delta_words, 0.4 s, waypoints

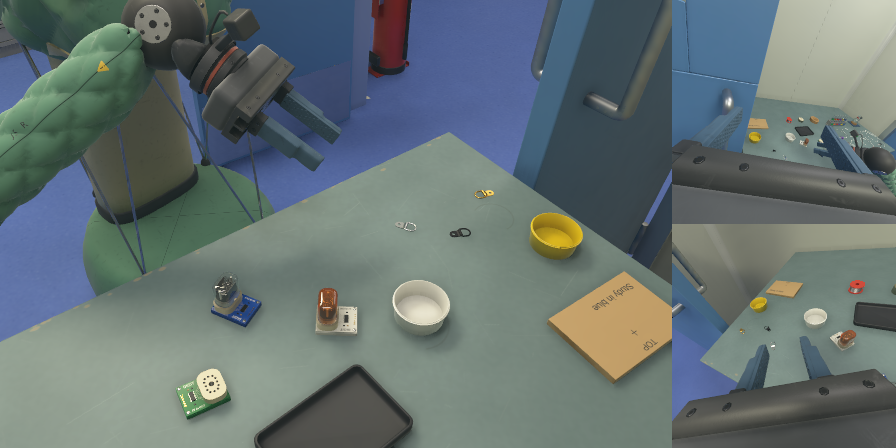R -11 407 544, 81 49 -32, -36 -1 -93, 44. L 178 178 831, 17 10 -98, -98 -12 -18, 110. Camera 541, 1 70 72, 100 -2 0

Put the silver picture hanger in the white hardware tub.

R right 90 down 86 away 14 tipaway 4 ccw 3 tipleft 11 L away 1 tipaway 0
